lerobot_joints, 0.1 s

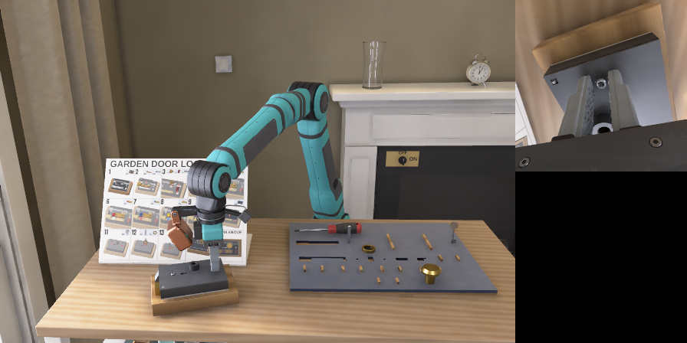R joints 26 18 86 0 77 53, 758 -334 77, -1 0 -100, 98 20 -1, 16. Camera 1788 -126 681, -94 -9 -33, -8 100 -3
{"j1.pos": 25.6, "j2.pos": 18.1, "j3.pos": 85.5, "j4.pos": -0.1, "j5.pos": 76.5, "j6.pos": 52.9, "grip.pos": 14}

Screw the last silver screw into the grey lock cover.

{"j1.pos": 25.6, "j2.pos": 18.0, "j3.pos": 85.7, "j4.pos": 0.2, "j5.pos": 76.2, "j6.pos": 18.5, "grip.pos": 14}
